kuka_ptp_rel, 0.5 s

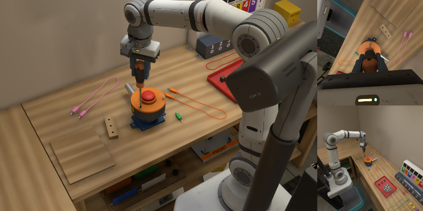R joints -16 6 104 0 70 68, 481 122 1119, 0 0 -100, 79 62 0, 31. Torso joints 469. Base. Camera -334 593 1920, 59 -39 -71, -53 -84 2

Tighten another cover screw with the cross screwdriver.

PTP_REL {A1 -0.09, A2 0.07, A3 -0.06, A4 -0.04, A5 0.39, A6 58.68}
GRIP(21.9)
